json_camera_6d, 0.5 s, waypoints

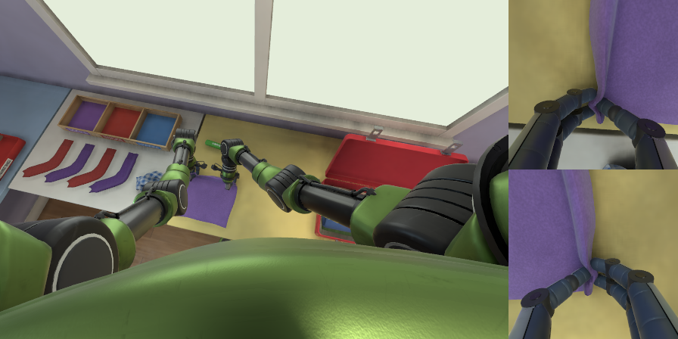R -108 58 1027, 0 36 93, 30 -89 34, 0, tips 0 -12 144, 12 5 146, -12 5 147. L -292 18 1042, 0 36 93, -21 91 -36, 0, tips 0 12 144, 12 -4 147, -12 -3 147. Base. Head -6 69. Camera 1001, 0 -36 -93
{"right": {"position": [-0.108, 0.058, 1.027], "rotation": [-0.955, -0.278, 0.105, 0.297, -0.891, 0.344], "gripper": 0.000, "thumb": [0.000, -0.012, 0.144], "index": [0.012, 0.005, 0.146], "middle": [-0.012, 0.005, 0.147]}, "left": {"position": [-0.292, 0.018, 1.042], "rotation": [0.977, 0.201, -0.075, -0.214, 0.910, -0.355], "gripper": 0.000, "thumb": [0.000, 0.012, 0.144], "index": [0.012, -0.004, 0.147], "middle": [-0.012, -0.003, 0.147]}, "base": [0.000, 0.000, 0.000], "head": [-0.098, 1.201]}

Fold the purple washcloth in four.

{"right": {"position": [-0.109, 0.056, 1.012], "rotation": [-0.957, -0.271, 0.102, 0.288, -0.920, 0.266], "gripper": 0.000, "thumb": [0.000, 0.009, 0.134], "index": [0.012, -0.012, 0.137], "middle": [-0.012, -0.013, 0.137]}, "left": {"position": [-0.293, 0.015, 1.028], "rotation": [0.977, 0.200, -0.078, -0.214, 0.938, -0.273], "gripper": 0.000, "thumb": [0.000, -0.011, 0.133], "index": [0.012, 0.014, 0.136], "middle": [-0.012, 0.018, 0.136]}, "base": [0.000, 0.000, 0.000], "head": [-0.096, 1.200]}
